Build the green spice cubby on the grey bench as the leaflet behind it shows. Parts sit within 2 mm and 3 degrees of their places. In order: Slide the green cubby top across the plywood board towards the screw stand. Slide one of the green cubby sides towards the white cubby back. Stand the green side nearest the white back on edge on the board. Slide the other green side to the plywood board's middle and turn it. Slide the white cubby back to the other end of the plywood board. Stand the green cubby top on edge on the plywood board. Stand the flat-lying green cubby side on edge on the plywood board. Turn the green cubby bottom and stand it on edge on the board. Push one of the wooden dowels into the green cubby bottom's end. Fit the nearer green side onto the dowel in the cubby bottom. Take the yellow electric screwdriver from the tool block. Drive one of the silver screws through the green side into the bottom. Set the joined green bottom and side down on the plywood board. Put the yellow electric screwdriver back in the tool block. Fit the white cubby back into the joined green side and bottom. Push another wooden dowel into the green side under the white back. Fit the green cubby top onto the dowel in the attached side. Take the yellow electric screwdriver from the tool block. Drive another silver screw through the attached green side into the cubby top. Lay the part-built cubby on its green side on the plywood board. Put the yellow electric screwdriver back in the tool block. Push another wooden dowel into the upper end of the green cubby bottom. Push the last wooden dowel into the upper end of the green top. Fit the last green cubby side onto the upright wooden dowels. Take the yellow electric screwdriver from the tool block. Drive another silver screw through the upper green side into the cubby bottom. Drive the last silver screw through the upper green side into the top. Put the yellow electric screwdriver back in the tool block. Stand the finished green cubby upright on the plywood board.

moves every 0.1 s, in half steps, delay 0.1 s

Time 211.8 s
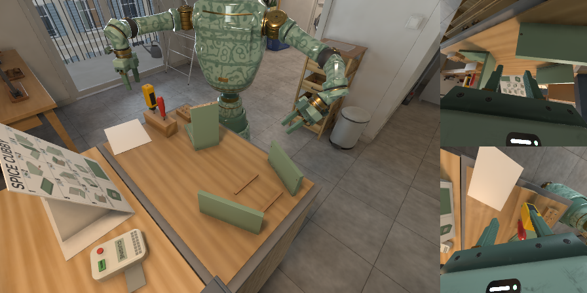C544 R404610469502600500521500598066e388568538 L566625413432572490512498401044e623587488

R492516506489506500460
R482536513480512500466
R465560520467522504500
R453576528457528506500
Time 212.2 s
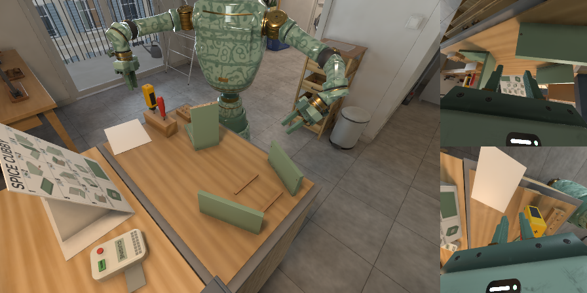C544 R402616471501599490528510596024e385571543 L566625413431572491512498401044e623587488

R448580535449530508500
R446580540446528511500
R445578543444526517500
R446572546445522518500
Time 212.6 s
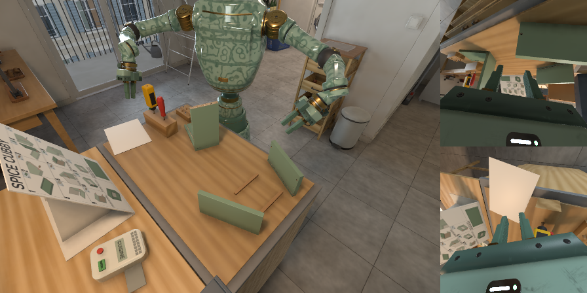C544 R390633478487589456544545578024e379580568 L566625413431572490512498401044e623587488

R454562545450516520500
R460554542456512520500
R465550540457506522500
R471546537458500523500
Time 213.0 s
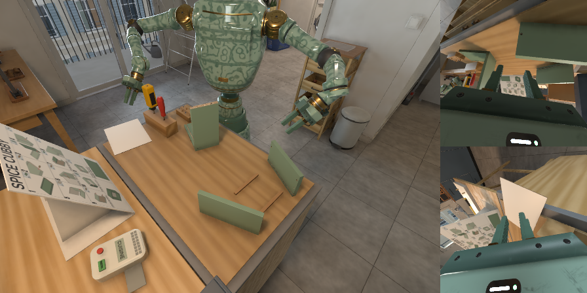C544 R381645487470566431543574552024e379580587 L566625413431572490512498401044e623587488

R474544534459496525500
R480542524459488525500
R485544520460480527500
R493544510460472527500e518560492
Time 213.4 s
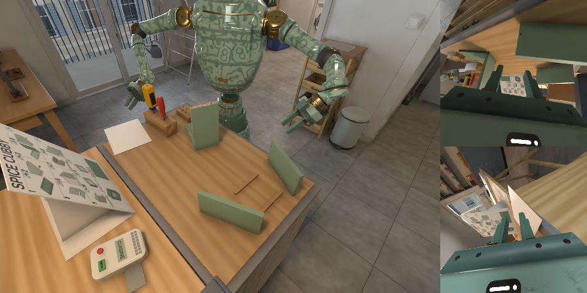C544 R376655493465537414526592529024e381585592 L566625413432572490512498401044e623587488

R501546497459462525500
R510542482463454521500
R516546477472452517500
R514534478481460511500
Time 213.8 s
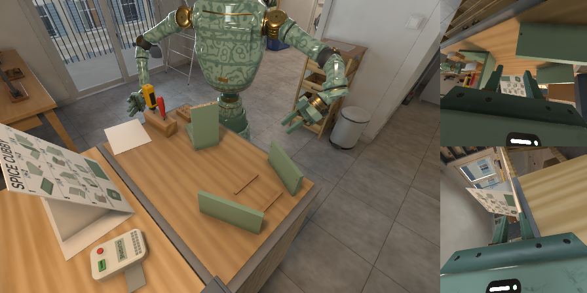C544 R375665492487507401505600507024e386600588 L566625413432572490512498401044e623586488

R510522482489472505500
R504510489495484502500
R501504497
hold
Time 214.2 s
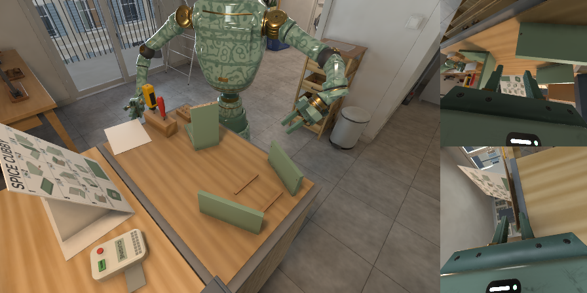C544 R377670489505499400500600499024e390609580 L566625413432572490512498401044e623586488

hold
R497498488500502500500
R497498473
R496498456500502500500
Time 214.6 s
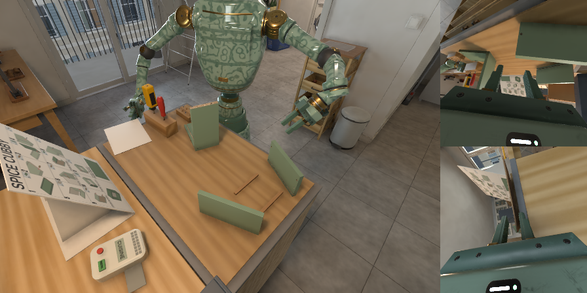C544 R377670487504499400500600499024e391610579 L566625413432572490512498401044e623586488

R495496445499502498500
R497498449
R500498461
R500498476
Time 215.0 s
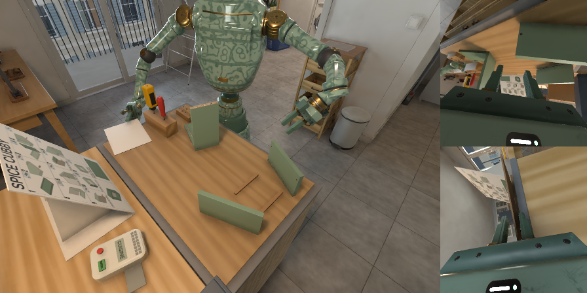C544 R376670477503499400501600499024e393612572 L566625413432572490512498401044e623586488

R499498487
hold
hold
R501500502500500500476
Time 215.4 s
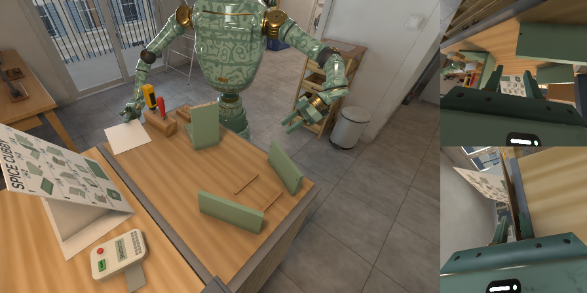C544 R376669475503499400501600499024e394613569 L566625413432572490512498401044e623586488

hold
hold
R500498500
hold
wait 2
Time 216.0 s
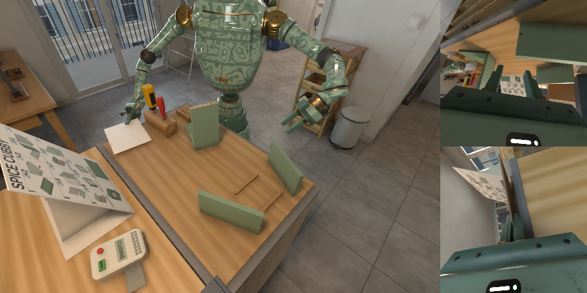C544 R376670475503499400501600499003e394613569 L566625413432572490512498401044e623586488

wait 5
R501490502
R501480502500502500500
R499462503503504497500
R499446503504506489500
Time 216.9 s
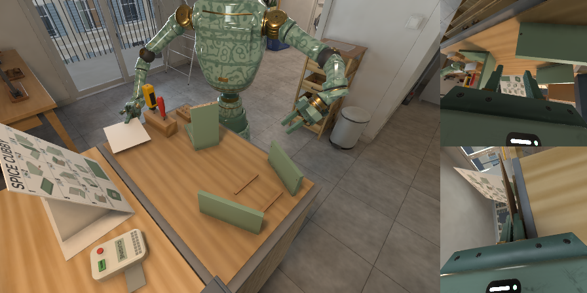C544 R376667475502500400501600500003e392611571 L566625413432572490512498401044e623587488

R498430505511514480500
R499422507516522468500
R500420511518526463500
R506422513520528462500
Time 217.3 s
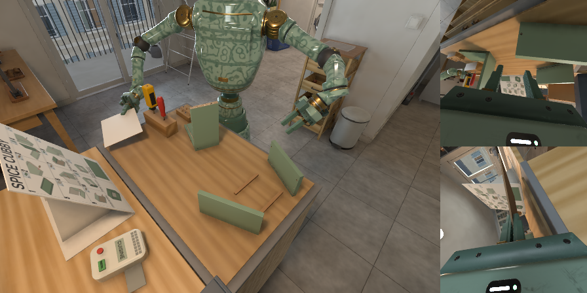C544 R375653476490511401519598509003e385599581 L566625413432572490512498401044e623587488

R508426512519530465500
R510432513517530466500
R510434513517532466500
R512438517520536467500
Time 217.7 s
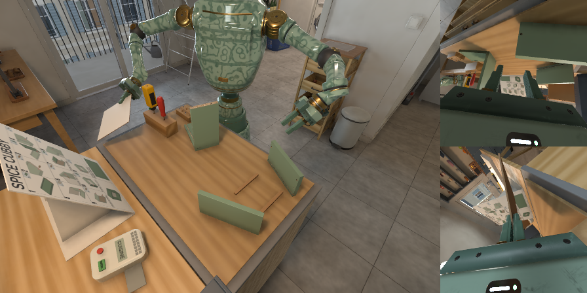C544 R377638478474530408546587515003e380585589 L566625413432572490512498401044e623587488

R515438519520540467500
R519436522520544467500
R521436523518548468500
R525438526518550468500
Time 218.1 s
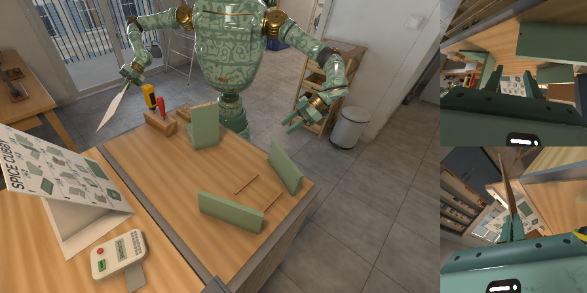C544 R381624483458551425569572510003e379577589 L566625413432572490512498401044e623587488

R529440526516552468500
R533442525515554471500e498514428
R535444524514556474500e504512411
R539446524513556475500e507502405
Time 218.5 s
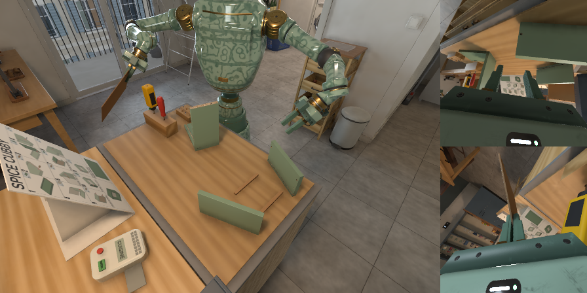C544 R387612489448570451583554489003e378579579 L566625413432572490512498401044e623587488

R543450522511556475500e509478408
R545452517509556476500e511444412
R549454515507558477500e510412425
R550460515506560480500e514394439
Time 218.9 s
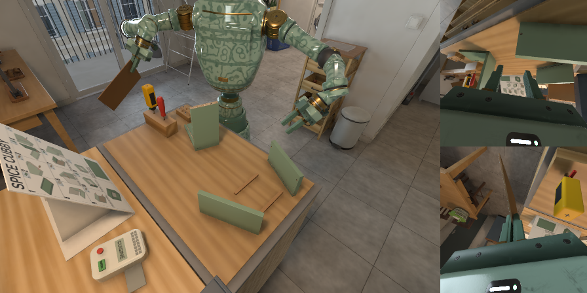C544 R397602494448583480582541459003e380574560 L566625413432572490512498401044e623586488

R552462514504560480500e521384453
R554468513501560478500e526392466 Le500498500
R557472509498562477500e532402473
R559480504496560477500e530420480 L501500502
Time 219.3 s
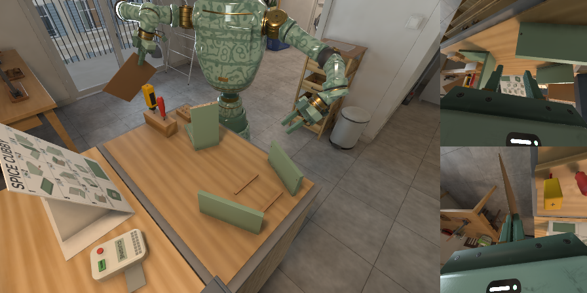C544 R408596497459591503563531429003e384551550 L566625413432572490512498401044e623586488

R561482499496558477500e532428483
R563486494494558476500e527444488
R563492489491558475500e521466488
R563498485490556474500e516474493
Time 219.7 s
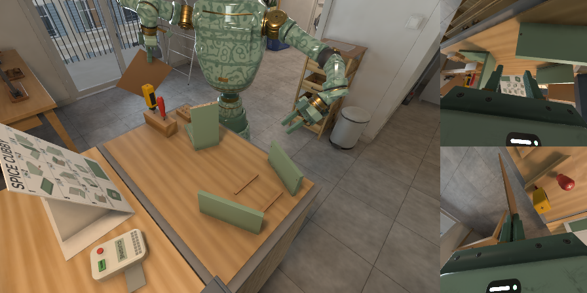C544 R422593496480597514532520407003e390537546 L566625413432572490512498401044e623586488

R563502480490554474500
R563504474486554473500
R563508469485554472500
R561512464482552469500
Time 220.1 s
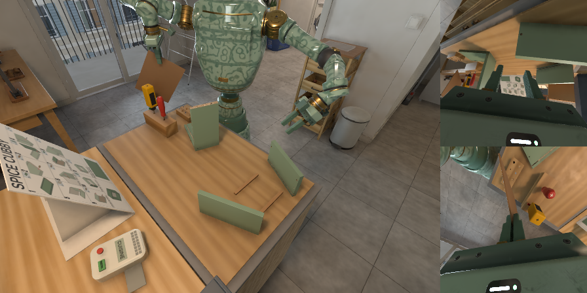C544 R435593491505599510496510401003e392533545 L566625413432572490512498401044e623586488

R558516458481550467500e491514504
R556518455478548466500e498494510
R555518451476548467500e507476510
R552520450476544467500e512468508
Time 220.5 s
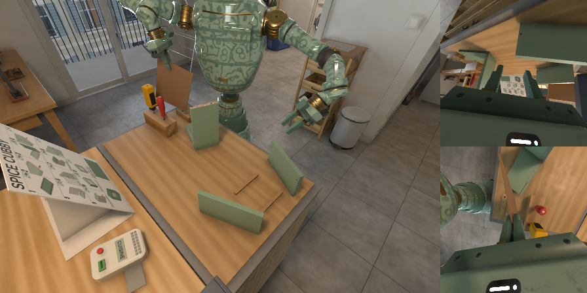C544 R447597482529595490461502408003e391535546 L566625413432572490512498401044e623586488

R545520453477538469500e518468501
R531514462480528476500e515474500
R517508475486518484500e512482497
R508504490494508492500e507490497
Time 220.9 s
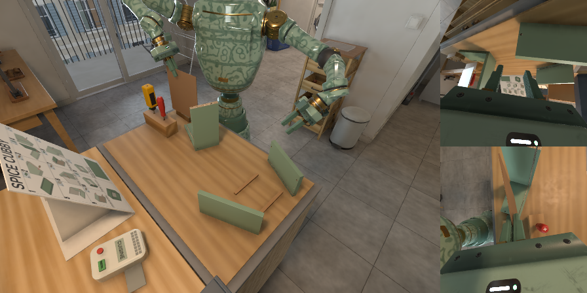C544 R456600472542585468439500421003e394529546 L566626413432572490512498401044e623587488

Re504496498
hold
hold
hold
B499503497
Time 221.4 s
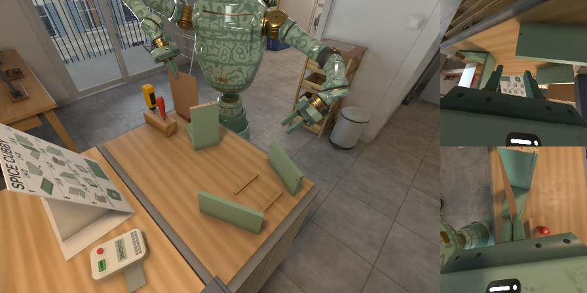C544 R456601471543584466437500422003e395527546 L566626413432572490512498401044e623586488

B498509492
B497517486
R504498500 B496524480
B495530475
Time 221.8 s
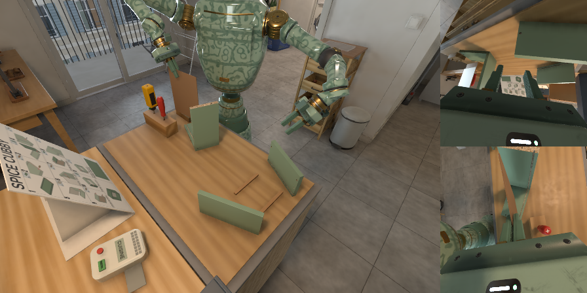C544 R457601473542584465436500423003e398527548 L565625411432572492510498401044e625586485

B494535470
B493540466
B492544462
B492547459
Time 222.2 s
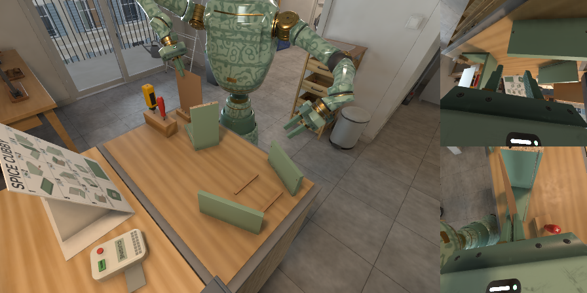C544 R463601476539584462430500429003e411527556 L566625406431572498501498400044e631586474

B492550457
B492552457
B492552456
B492551456
